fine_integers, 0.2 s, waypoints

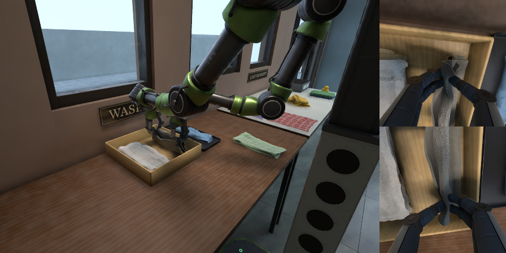R 481 32 83, 4 -8 -100, -2 -100 8, 2, tips 0 -2 144, 12 17 146, -12 17 145. L 650 31 71, 5 -7 -100, -2 -100 7, 4, tips 0 18 143, 12 -3 148, -12 -2 146. Base. Camera -102 675 546, 57 -71 -41, -77 -64 4
48060,3221,8277,30611,-261,593,180,0,-198,14367,1152,1727,14603,-1151,1657,14549,64968,3081,7085,30735,-228,767,378,0,1834,14278,1152,-308,14755,-1151,-200,14564,0,0,0

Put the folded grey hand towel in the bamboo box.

48091,4507,7112,30333,-249,566,33,0,2238,12697,1152,-569,13616,-1152,-415,13678,64984,3948,6192,30422,-351,858,0,0,-542,13209,1152,2069,13321,-1152,1791,13361,0,14,4
